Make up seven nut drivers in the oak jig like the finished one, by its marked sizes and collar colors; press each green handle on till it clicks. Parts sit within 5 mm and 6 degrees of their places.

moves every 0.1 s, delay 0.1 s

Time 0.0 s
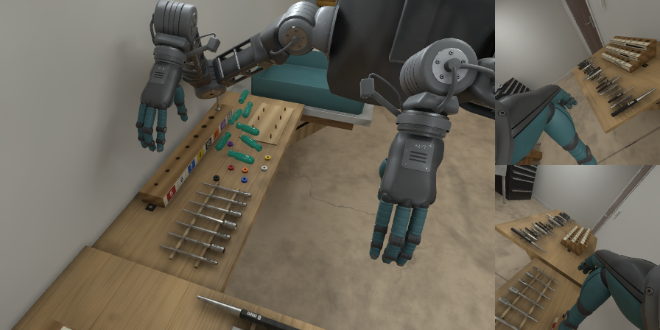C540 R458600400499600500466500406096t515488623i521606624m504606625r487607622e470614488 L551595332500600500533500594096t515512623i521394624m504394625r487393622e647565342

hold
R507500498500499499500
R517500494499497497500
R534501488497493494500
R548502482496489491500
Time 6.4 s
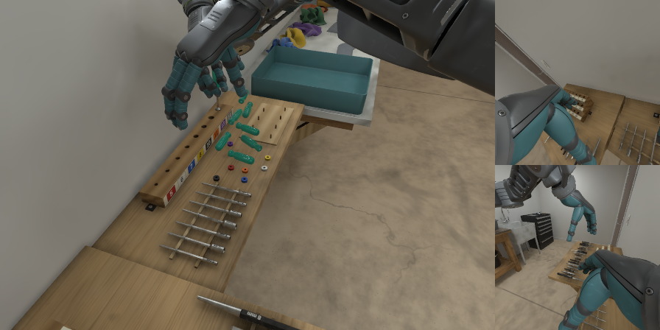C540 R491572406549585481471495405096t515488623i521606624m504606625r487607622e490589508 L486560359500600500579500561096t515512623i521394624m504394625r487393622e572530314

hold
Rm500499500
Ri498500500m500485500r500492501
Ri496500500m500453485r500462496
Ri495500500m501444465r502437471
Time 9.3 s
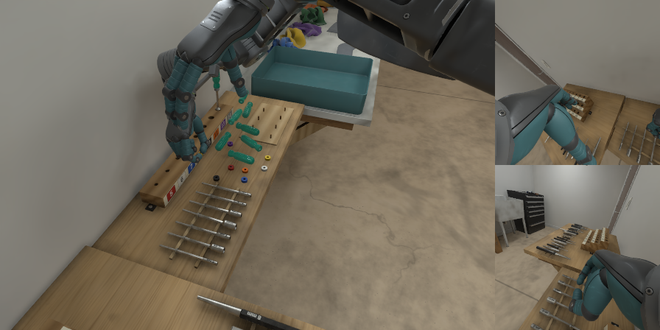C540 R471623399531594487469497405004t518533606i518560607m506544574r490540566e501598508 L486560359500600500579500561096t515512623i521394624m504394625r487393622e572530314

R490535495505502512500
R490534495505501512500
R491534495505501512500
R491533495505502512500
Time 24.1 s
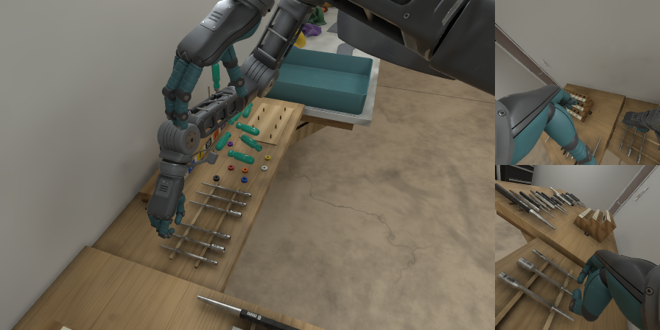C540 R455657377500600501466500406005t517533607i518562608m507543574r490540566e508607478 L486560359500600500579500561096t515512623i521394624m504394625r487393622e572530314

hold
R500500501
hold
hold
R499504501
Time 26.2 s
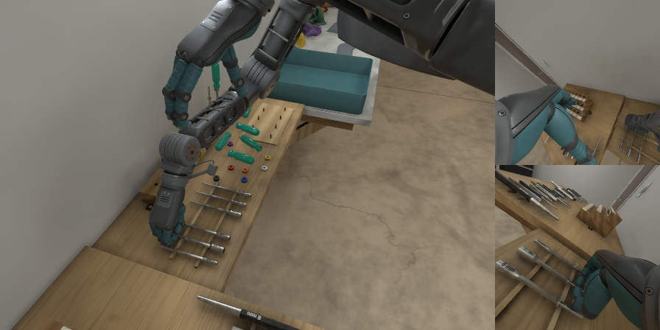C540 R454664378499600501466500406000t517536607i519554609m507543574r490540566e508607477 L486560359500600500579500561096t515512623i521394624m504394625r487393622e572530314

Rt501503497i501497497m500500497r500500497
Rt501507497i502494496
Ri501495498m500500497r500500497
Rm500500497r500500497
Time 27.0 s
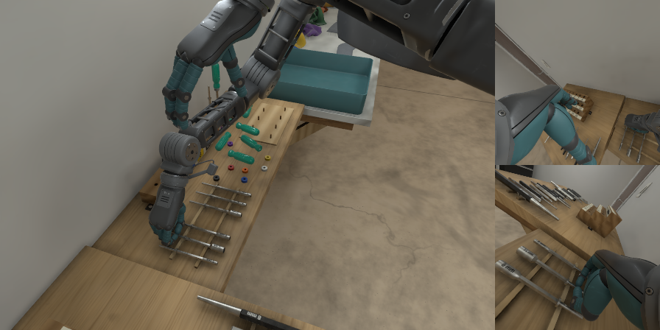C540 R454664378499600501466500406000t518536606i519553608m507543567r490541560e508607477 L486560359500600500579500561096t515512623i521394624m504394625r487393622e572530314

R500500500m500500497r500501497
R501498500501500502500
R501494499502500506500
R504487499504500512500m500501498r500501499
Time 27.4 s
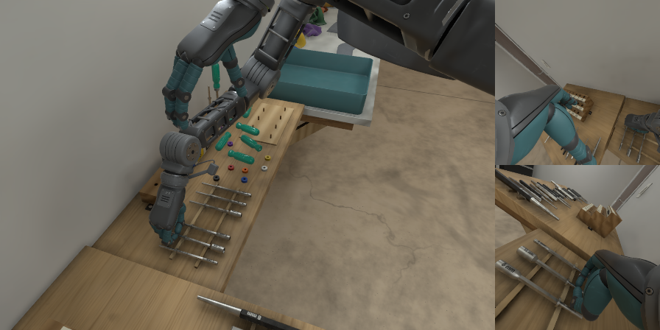C540 R454663378496600502466500406000t518536606i519553608m507543564r490541557e509607477 L486560359500600500579500561096t515512623i521394624m504394625r487393622e572530314

R506481498506500518500
R511474496509500525500
R514469494511500530500
R520467493512500533500
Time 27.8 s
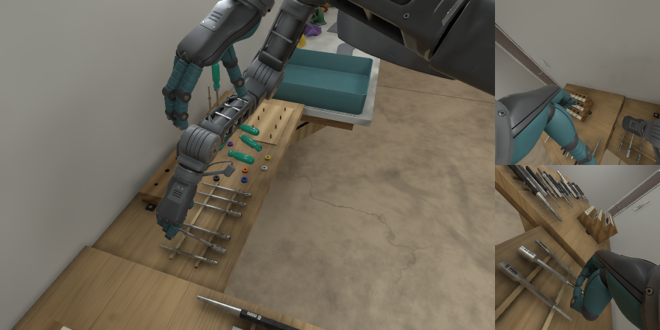C540 R456655377470595511466500406000t518536606i519553608m507544563r490542556e512609478 L486560359500600500579500561096t515512623i521394624m504394625r487393622e572530314

R523467492513500534500e515505491
R528470490513500535500e504501489
R530473488513500535500e500499485
R533478488512500534500e505500481
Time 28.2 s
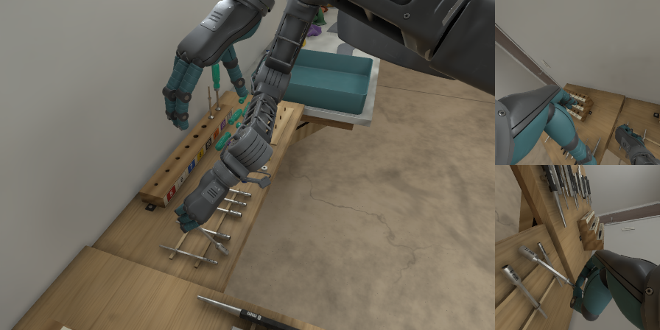C540 R466640374427564526466500406000t518536606i519553608m507544563r490542556e517610474 L486560359500600500579500561096t515512623i521394624m504394625r487393622e572530314

R535480487512500533500
R533478490511501530500
R528474495509501526500
R519471506507502519500
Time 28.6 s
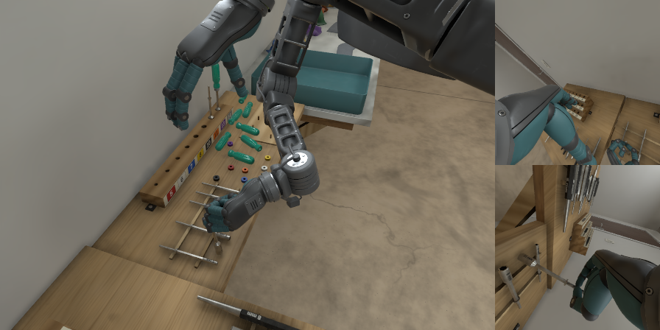C540 R478630370409525534465499406000t518536606i519552608m507544563r490542556e521610466 L486560359500600500579500561096t515512623i521394624m504394625r487393622e572530314

R512471519505503513500
R503474536503505507500
R498480548502506504500
R493488559501508501500
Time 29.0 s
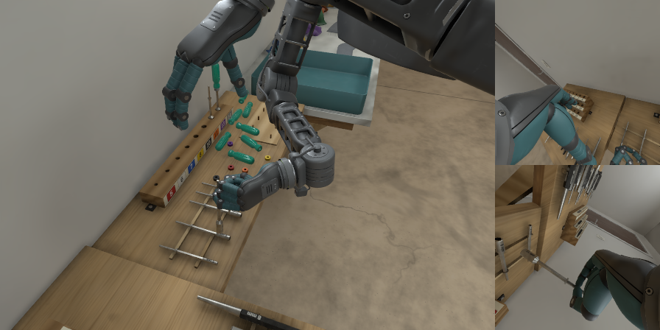C540 R481620380409512539461499408000t518537606i519552608m507544563r490542556e521611470 L486560359500600500579500561096t515512623i521394624m504394625r487393622e572530314

R492494563501509500500
R491498565500511500500
R491500565500511501500
R491501565500512501500
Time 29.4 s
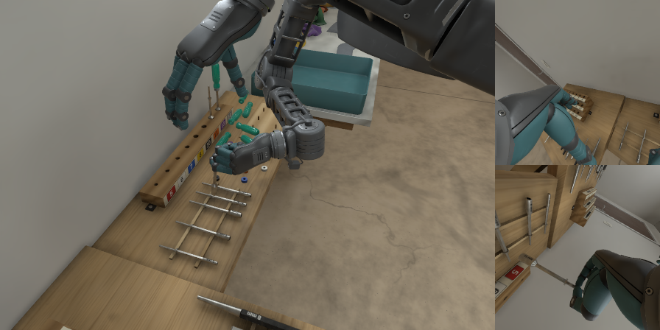C540 R478617408415512551448499414000t518537606i519552608m507544563r490542556e520610493 L486560359500600500579500561096t515512623i521394624m504394625r487393622e572530314

R490501566500512500500
R489501565500512500500
R489501565500511500500
R489502565501511500500e515483546
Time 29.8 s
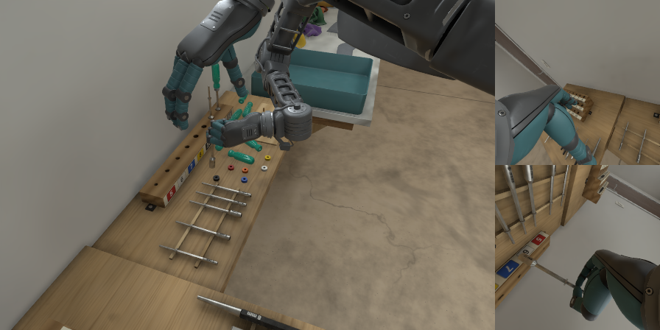C540 R474618435424512563436499423000t518537606i519552608m507544563r490542556e520604512 L486560359500600500579500561096t515512623i521394624m504394625r487393622e572530314

R488503565501511500500e518480546
R487504565500511500500e511475544
R485503565500510501500e509471543
R484503562500508501500e507468540
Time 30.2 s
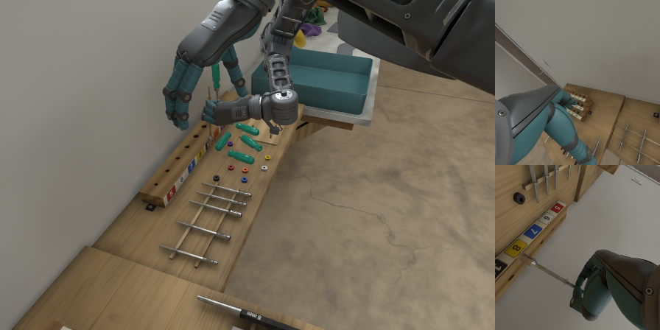C540 R470619458432512573427499432000t518537606i519552608m507544563r490542556e524598526 L486560359500600500579500561096t515512623i521394624m504394625r487393622e572530314

R485505557500506500500
R484504548500505500500
R486503538
R491503524
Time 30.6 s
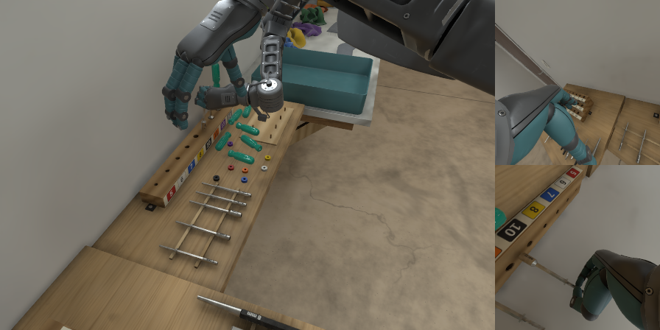C540 R464620480438512578422499438000t518537606i519552608m507544563r490542556e524584541 L486560359500600500579500561096t515512623i521394624m504394625r487393622e572530314

R494502514
hold
hold
hold
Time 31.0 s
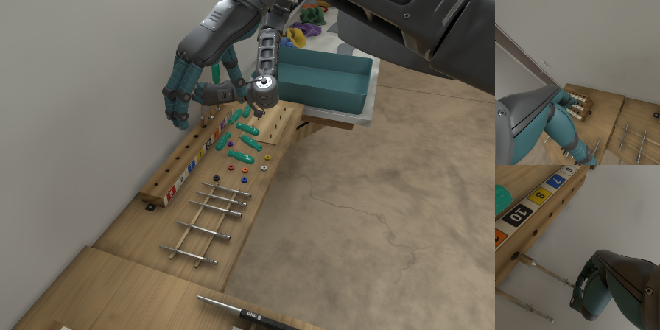C540 R462621485438512578421499438000t518537606i519552608m507544563r490542556e523578545 L486560359500600500579500561096t515512623i521394624m504394625r487393622e572530314

R501500500
R502500501
R503501501
R503501501
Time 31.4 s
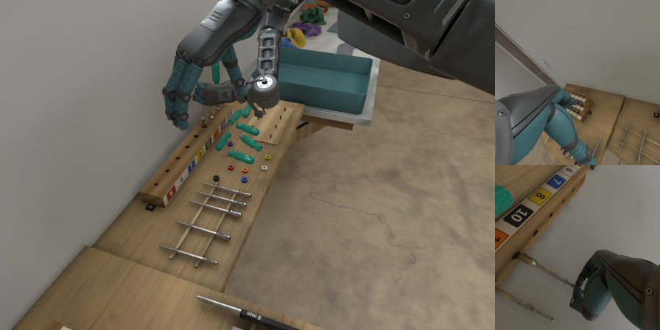C540 R463621486438512578421499438000t518537606i519552608m507544563r490542556e523578545 L486560359500600500579500561096t515512623i521394624m504394625r487393622e572530314

R503501501
Rt499506497m500501500r500501499
hold
R500500500
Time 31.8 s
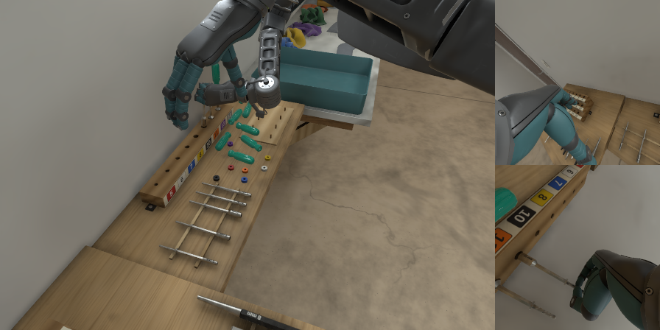C540 R464621486438512578421499438000t518537606i519553608m507545563r490543555e523578545 L486560359500600500579500561096t515512623i521394624m504394625r487393622e572530314

hold
hold
R499500500
R497501499
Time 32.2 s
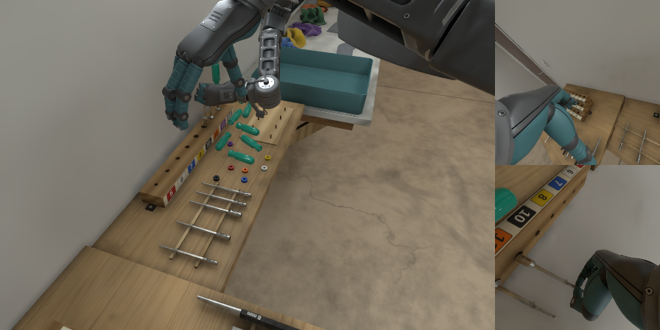C540 R464621486438512578421499438000t518537606i519553608m507545563r490543555e523578545 L486560359500600500579500561096t515512623i521394624m504394625r487393622e572530314

R495502499
R496504499
R499505500
R500505500
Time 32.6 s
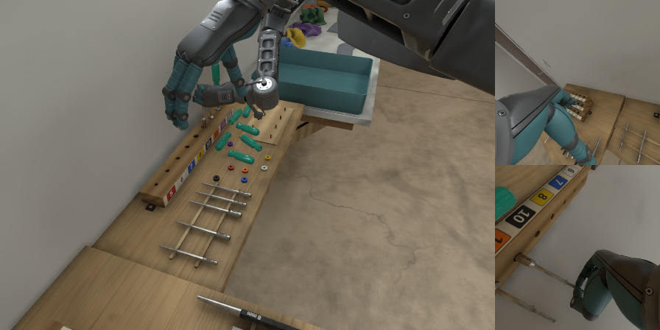C540 R462623485439512578421499438000t518537606i519553608m507545563r490543555e523579545 L486560359500600500579500561096t515512623i521394624m504394625r487393622e572530314

R499505501
R498505501
R498506501
R498505501
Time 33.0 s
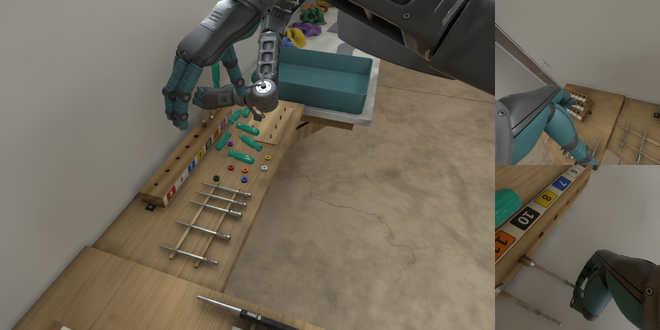C540 R462625486439512578421499438000t518537606i519553608m507545563r490543555e524580544 L486560359500600500579500561096t515512623i521394624m504394625r487393622e572530314

R498505502
R498506501
R499507501
R499506500
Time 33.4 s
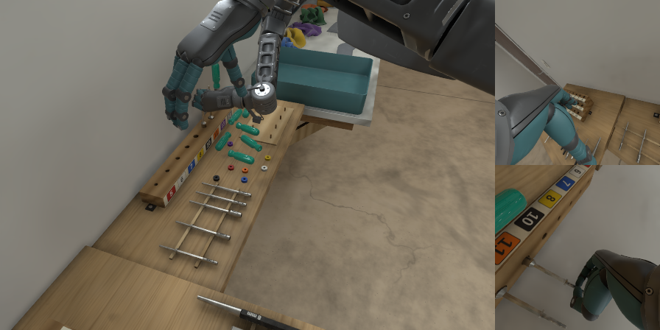C540 R461627486438512578421499438000t518537606i519553608m507545563r490543555e524580544 L486560359500600500579500561096t515512623i521394624m504394625r487393622e572530314

R500506501
R500505500
R500505500
hold
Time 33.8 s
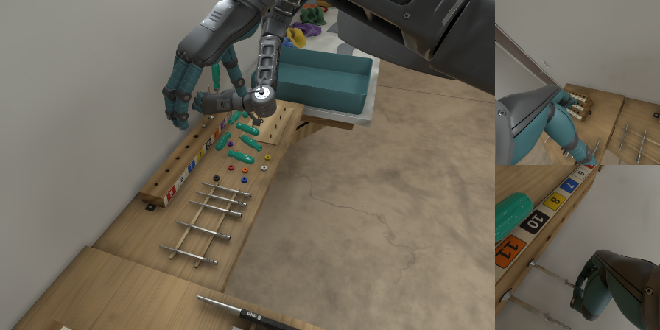C540 R461630486438512578421499438000t517537606i519553608m507545563r490543555e525581543 L486560359500600500579500561096t515512623i521394624m504394625r487393622e572530314

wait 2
Rt500504498i501496497
Rt500501499i500499499
Rt500499500i500501500
Rt500496500i500503500
Rt500494501i499507500r500500501
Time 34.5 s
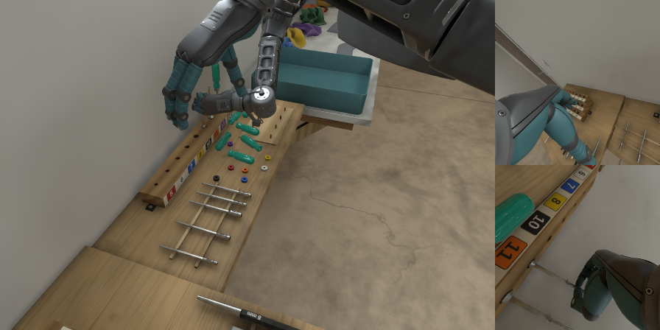C540 R461630486438512578421499438000t517537606i519553608m507545563r490543555e525581543 L486560359500600500579500561096t515512623i521394624m504394625r487393622e572530314

Rt500495500i499508500m500499505r500498505
Rt500499500m500499506r500499505
Rt501501500i500502500m499500506r500499505
Rm499500506r500499505
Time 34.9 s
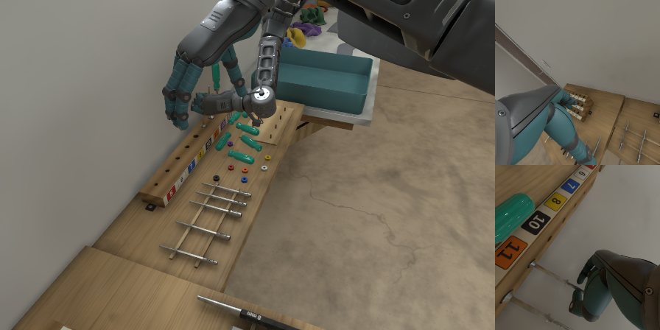C540 R461630486438512578421499438006t517532606i518561608m507544568r490542560e525581543 L486560359500600500579500561096t515512623i521394624m504394625r487393622e572530314

Rm500499505r500499505
R501500498m500500502r500499504
R506498489m500500502
R510496475m500500502
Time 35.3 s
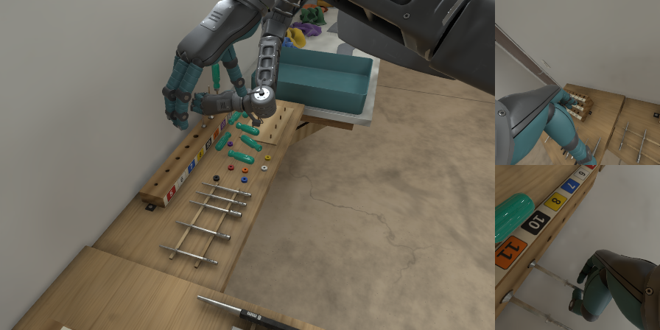C540 R461630486438511578421499438005t518533606i518561608m506544572r490541565e525583542 L486560359500600500579500561096t515512623i521394624m504394625r487393622e572530314

R513499456498499498500m500500502e507532474
R512503441495498496500m500500501e507539463
R509508433491496493500
R506510433487494489500
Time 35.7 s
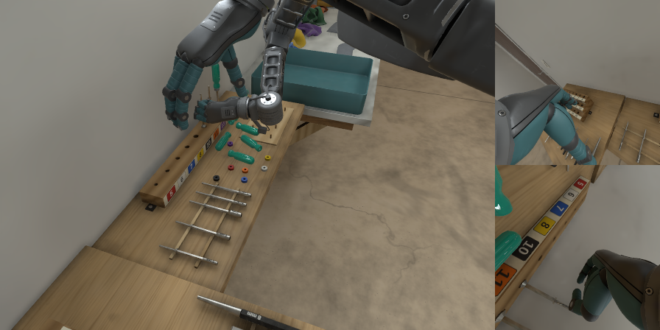C540 R466630467438517576422499437005t518533606i518561608m506544574r490541566e528597529 L486560359500600500579500561096t515512623i521394624m504394625r487393622e572530315

R503513437483491484500
R501513442480489480500
R499514447478487477500
R498514451476486474500e489501494
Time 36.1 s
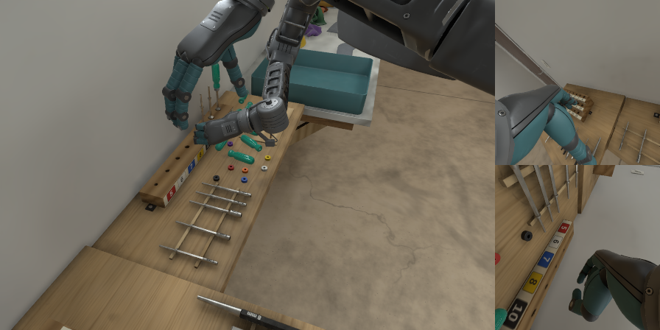C540 R467636442437548561430500428005t518533606i518561608m506544574r490541566e529604519 L486560359500600500579500561096t515512623i521394624m504394625r487393622e572530314

R496514455476486471500e483497498
R495515459477486469500
R494516460479485467500
R494518461481485467500
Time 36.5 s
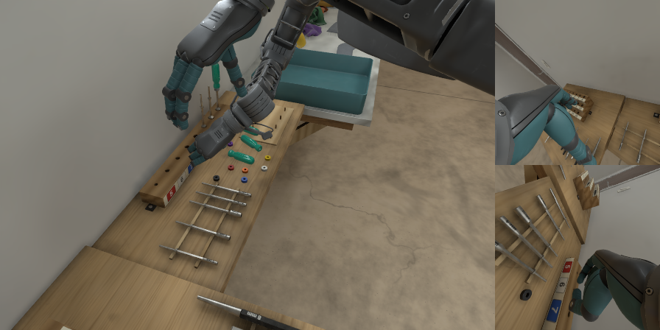C540 R466644423455584530446501416005t518533606i518561608m506544574r490541566e521603517 L486560359500600500579500561096t515512623i521394624m504394625r487393622e572530314

R492521462483486467500
R492523466485488470500
R493521476489492477500
R496518486493495486500
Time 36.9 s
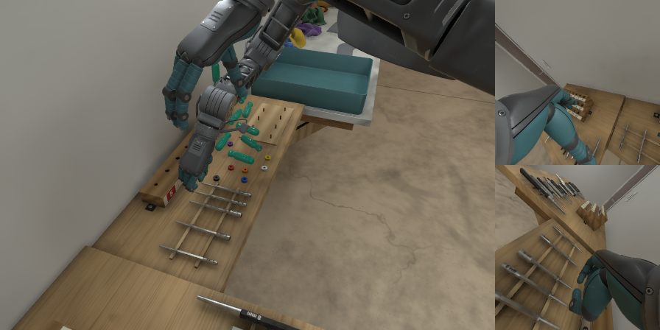C540 R465653407491599505463501407005t518533606i518561608m506544574r490541566e510601511 L486560359500600500579500561096t515512623i521394624m504394625r487393622e572530314

R499512495
R499505499499499498500
hold
hold
